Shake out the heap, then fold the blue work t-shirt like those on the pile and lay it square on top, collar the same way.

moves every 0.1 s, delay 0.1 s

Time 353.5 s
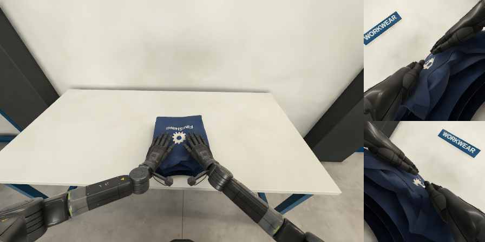C543 R515659358482585549471448580030t556604574i527644597m504653602r482645598l460623585e585627257 L480659357515585550476552418029t556396574i526357597m504347602r482355597l460377585e400610276 E500543

R500505500e500500501 L500506500
R500505499e498502498 L500505500
R501505499e497502498 L500505499
R500505499e497501498 L500505499
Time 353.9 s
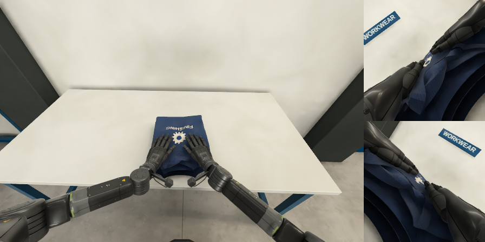C543 R515662358482585549471448580030t556604574i527644597m504653602r482645598l460623585e585627257 L480662357515585550475552418029t556396574i526357597m504347602r482355597l460377585e400611275 E500543

R500506499e497501498 L500506500
R500506499e497502498 L500506500
R501506500e497502498 L500506500
R501505500e497502498 L500505499
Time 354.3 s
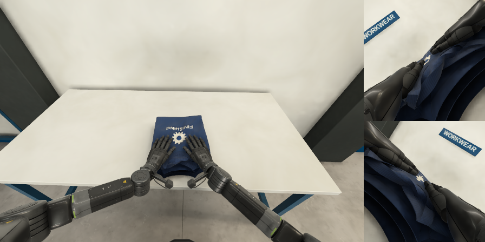C543 R515664358482585549471448580030t556604574i527644597m504653602r482645598l460623585e584628257 L480664357515585550475552418029t556396574i526357597m504347602r482355597l460377585e401612275 E500543

R500506500e497502498 L500505499
R500506500e497502498 L500506499
R501506500e497501498 L500507500t499500500
R501506500i500500499l500500501e497501498 L500506500
